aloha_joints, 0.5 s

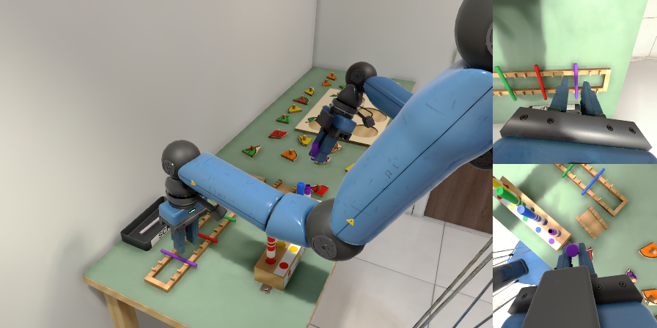R joints -10 13 99 25 -98 -58, 528 -41 150, 12 45 -88, 96 -27 0, 17. L joints 18 18 82 -1 -96 -8, 540 365 76, 7 3 -100, -17 99 2, 26. Torso joints 707. Base. Camera -61 659 707, 66 -52 -54, -62 -78 -1
[0.309, 0.318, 1.436, -0.011, -1.681, -0.140, 0.28, -0.176, 0.227, 1.719, 0.438, -1.708, -1.004, 0.18, 0.707, 0.000, 0.000, 0.000]

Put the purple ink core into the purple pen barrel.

[0.316, 0.257, 1.463, -0.001, -1.683, 0.070, 0.28, -0.176, 0.226, 1.720, 0.438, -1.708, -1.004, 0.00, 0.707, 0.000, 0.000, 0.000]
